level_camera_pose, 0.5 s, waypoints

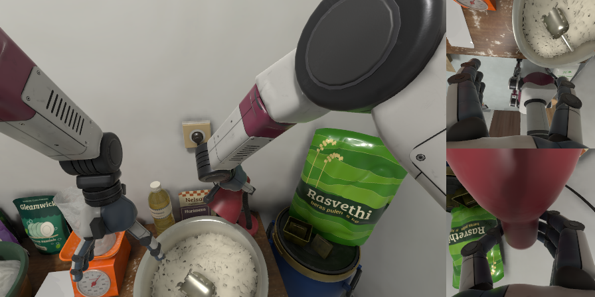R 51 436 476, 31 76 57, -75 -16 64, 50, tips 0 -35 145, 23 34 147, 0 33 147, -23 33 147. L -211 419 225, 4 97 -24, 99 0 14, 126, tips 0 76 145, 23 -74 147, 0 -74 147, -23 -74 147. Camera 728, 0 55 84, 100 0 0
R513609369531576557425484564050t500500500i500500500m500500500r500500500 L447605306504597476599500514126t500500500i500500500m500500500r500500500

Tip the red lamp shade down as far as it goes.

R511610368535571561416496554036t500521495i500487498m500487498r500488498
